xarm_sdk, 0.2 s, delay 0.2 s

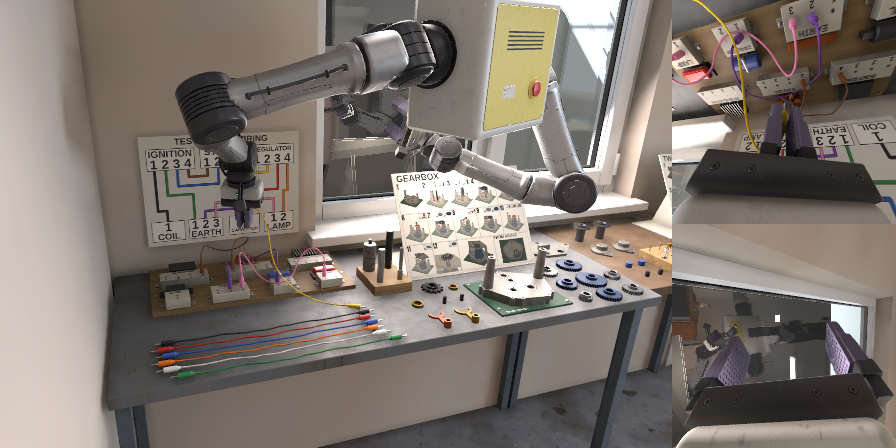R 283 -63 1185, 85 20 48, -52 38 76, 94. L 415 345 950, 11 -13 -99, 76 66 0, 9. Base. Camera -616 1082 1411, 65 -67 -35, -71 -70 3
right.set_servo_cartesian([282.8, -63.2, 1185.0, 57.9, 25.5, 87.8])
right.set_gripper_position(850)
left.set_servo_cartesian([415.4, 344.5, 949.9, 179.9, 9.7, 130.9])
left.set_gripper_position(84)
base.move(0.0, 0.0, 0.0)

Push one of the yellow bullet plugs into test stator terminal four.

right.set_servo_cartesian([282.6, -63.4, 1184.9, 57.9, 25.5, 87.8])
left.set_servo_cartesian([420.6, 278.7, 892.6, 179.6, 27.4, 148.2])
left.set_gripper_position(0)
base.move(0.0, -0.1, 0.0)
